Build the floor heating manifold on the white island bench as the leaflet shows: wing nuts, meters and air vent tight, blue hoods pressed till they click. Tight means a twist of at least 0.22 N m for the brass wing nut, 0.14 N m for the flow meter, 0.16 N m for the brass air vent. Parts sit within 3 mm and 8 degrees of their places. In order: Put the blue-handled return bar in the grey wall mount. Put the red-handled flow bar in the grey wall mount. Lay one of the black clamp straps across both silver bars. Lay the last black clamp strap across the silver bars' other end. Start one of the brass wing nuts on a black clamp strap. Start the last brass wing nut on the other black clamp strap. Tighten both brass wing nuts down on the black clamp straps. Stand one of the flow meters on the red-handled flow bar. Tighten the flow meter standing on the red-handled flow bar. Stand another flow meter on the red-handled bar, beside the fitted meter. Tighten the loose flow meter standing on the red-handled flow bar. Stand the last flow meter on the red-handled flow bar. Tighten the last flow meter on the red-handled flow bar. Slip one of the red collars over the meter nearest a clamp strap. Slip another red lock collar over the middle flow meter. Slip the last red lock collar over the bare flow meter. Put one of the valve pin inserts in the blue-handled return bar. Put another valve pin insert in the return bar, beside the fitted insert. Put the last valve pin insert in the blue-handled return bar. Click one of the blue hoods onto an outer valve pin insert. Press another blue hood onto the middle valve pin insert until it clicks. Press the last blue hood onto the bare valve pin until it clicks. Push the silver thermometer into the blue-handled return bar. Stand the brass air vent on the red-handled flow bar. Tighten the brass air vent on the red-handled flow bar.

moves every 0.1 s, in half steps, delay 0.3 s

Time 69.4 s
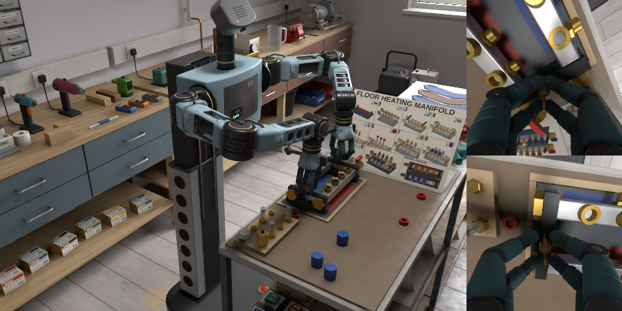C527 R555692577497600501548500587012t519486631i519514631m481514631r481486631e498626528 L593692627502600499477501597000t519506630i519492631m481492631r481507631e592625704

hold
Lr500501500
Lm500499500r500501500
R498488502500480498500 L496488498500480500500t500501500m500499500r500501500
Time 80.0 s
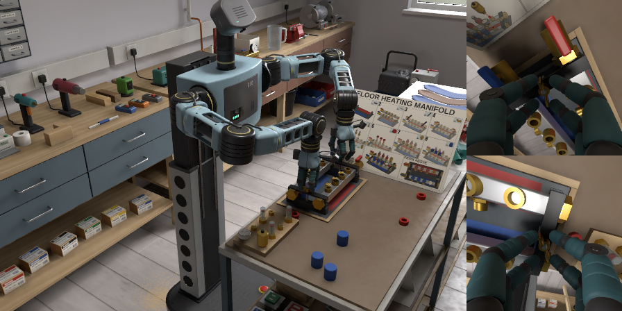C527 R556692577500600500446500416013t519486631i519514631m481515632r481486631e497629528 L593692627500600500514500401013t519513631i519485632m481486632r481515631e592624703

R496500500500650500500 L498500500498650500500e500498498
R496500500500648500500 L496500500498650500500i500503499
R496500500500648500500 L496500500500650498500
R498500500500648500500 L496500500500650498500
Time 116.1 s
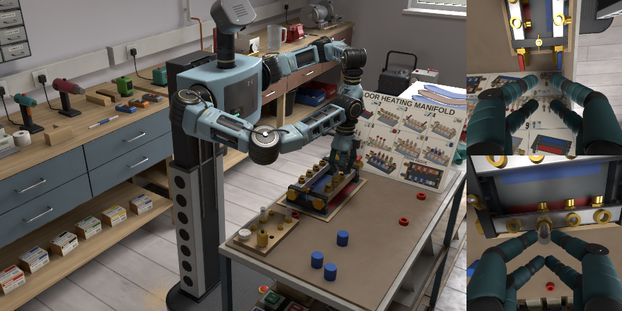C527 R585682587500600500566500575014t518485631i519515631m481508629r481493629e517642554 L600659640500600500425500566015t519515631i519484631m481485631r481516631e586615714

R503498520500368500500m500506502r500493502
R501498524500352500500m500505502r500493502
R497498524500346498500m500504501e508490510
R493498524500344498500t500499500
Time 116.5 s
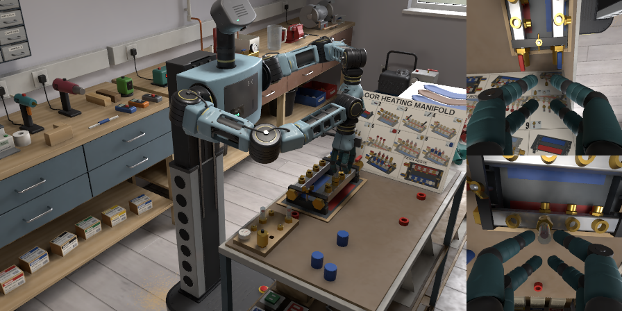C527 R585682588500600500539500592022t518481631i519519631m481513629r481488629e518640554 L600659640500600500425500566015t519515631i519484631m481485631r481516631e586615714

R487498520500344498500m500502500r500498500
R483498519500344500500
R476500515500344500500
R474500511500344500500
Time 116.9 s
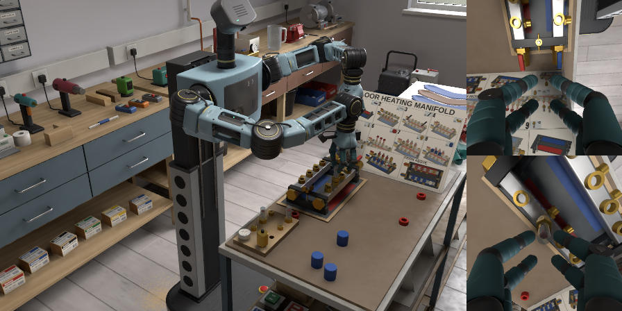C527 R585682592500600500457500590022t518481631i519519631m481518631r481482631e519638555 L600659640500600500425500566015t519515631i519484631m481485631r481516631e586616714

R472500505500344500500
R472498501500346500500
R472498495500346500500
R474498491500344500500
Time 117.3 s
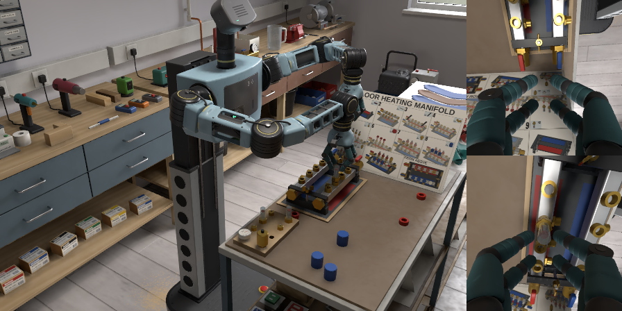C527 R582682595500600500404500527022t518481631i519519631m481519631r481481631e518637553 L600659640500600500425500566015t519515631i519484631m481485631r481516631e586616714

R478498487500344500500
R481498481500344500500
R483500479500344500500e489494480
R487500476500344500500e489496482
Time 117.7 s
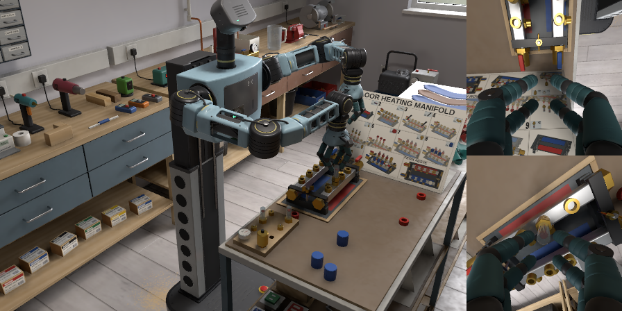C527 R579682594500600500416500445022t518481631i519519631m481519631r481481631e516635549 L600659640500600500425500566015t519515631i519484631m481485631r481516631e586616714

R493500476500344500500e492496486
R499498474500344500500
R505498476500344500500
R509498478500344500500
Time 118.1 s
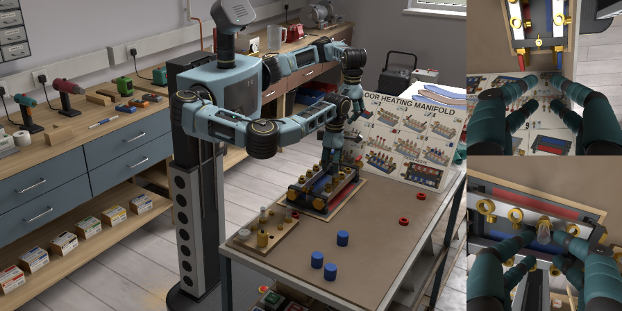C527 R576682591500600500486500401022t518481631i519519631m481519631r481481631e514634546 L600659640500600500425500566015t519515631i519484631m481485631r481516631e586616714

R513498482500344500500
R516500485500344500500
R520498489500344500500
R520498493500352498500t500505500i500495500m500496500r500504500
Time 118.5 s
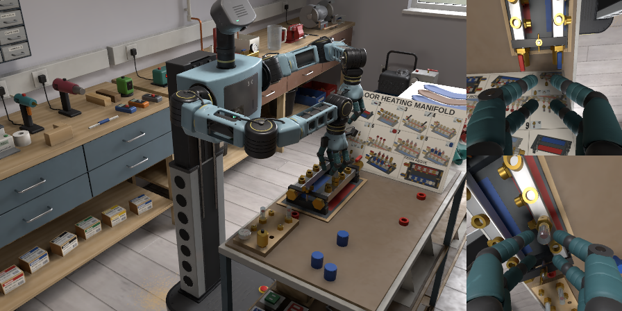C527 R578682587500600500566500425022t518481631i519519631m481519631r481481631e514632545 L600659640500600500425500566015t519515631i519484631m481485631r481516631e586616714

R514498498500390498500
R508498500500434498500t500505500i500495500m500496500r500504500
R502498500500470500500t500502500i500499500m500498500r500502500
R498498500500494500500t500510496i500485494m500486495r500514495
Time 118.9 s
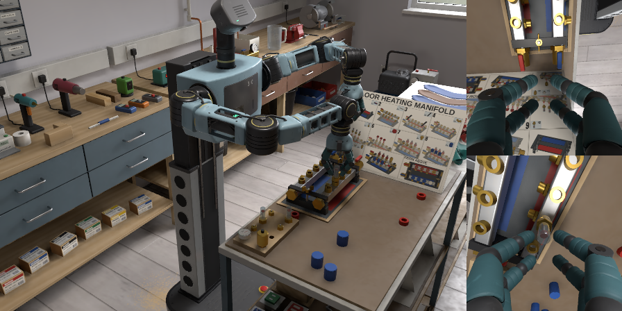C527 R581682586500600500600500498018t518483631i519517631m481517631r481482631e515630546 L600659640500600500425500566015t519515631i519484631m481485631r481516631e586616714

R490500500500542500500t500519491i500472485m500474486r500526486
R482500501500592500500t500522488i500468480m500471482r500529482
R476498503500632500500t500518491i500472484m500482489r500518489
R474498509500650500500t501517492i500474486m500484491r500516491e492514490
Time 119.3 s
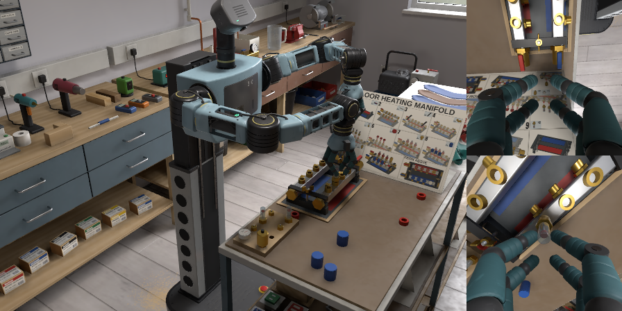C527 R582682586500600500599500517011t518486631i519514631m481510629r481490629e515630547 L600659640500600500425500566015t519515631i519484631m481485631r481516631e586616714

R476498513500656500500i500475487m500485492r500515492e494516494
R479498517500660500500t501516493e496518498
R483498521500660500500i500476488m500486493r500514493
R487498524500660500500t500515493
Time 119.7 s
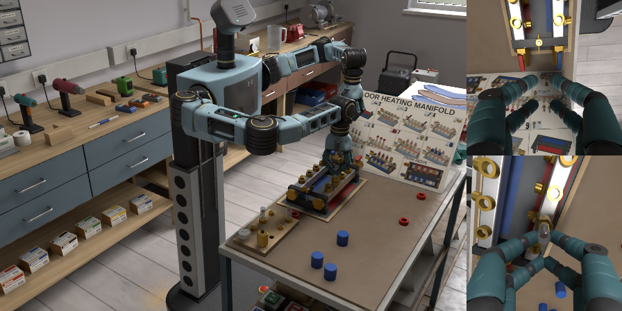C527 R579682586500600500587500451010t518487630i519513630m481505627r481495627e514631545 L599659640500600500425500566015t519515631i519484631m481485631r481516631e586616714

R493498524500658500500t500515494i500477489m500487494
R499498524500660498500t500514494i500478489m500488494r500512494
R505498524500660498500i500479490m500489494
R509498522500660498500t500513495i500480491m500490495r500510495
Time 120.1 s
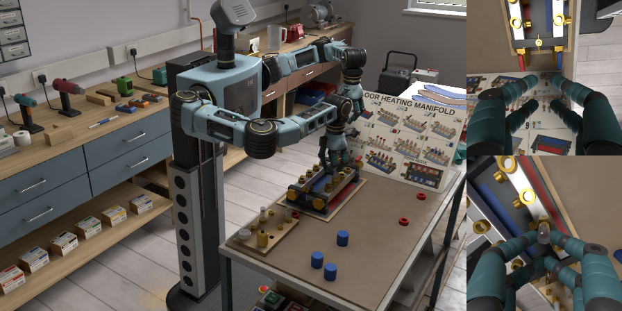C527 R576682589500600500519500402010t519487630i519513631m481505627r481494628e514633546 L600659640500600500425500566015t519515631i519484631m481485631r481516631e586616714

R515498518502658500500t500512495i500481491
R517498515502658500500m500491495r500509495
R520498509500658500500t501511496i500482492m500492496r500508496e513516530
R522498505500658498500e513514528
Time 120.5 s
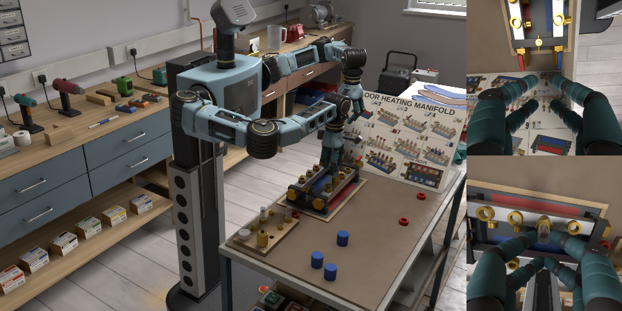C527 R577682593500600500437500422010t518487630i519513631m481506628r481494628e516635549 L600659640500600500425500566015t519515631i519484631m481485631r481516631e586616714

R522498499500658498500i500483492
R522498493500660498500t500510496i500483493m500493497r500507497
R520498487500660500500i500484493m500494497
R517498483500658500500t500509496r500506497
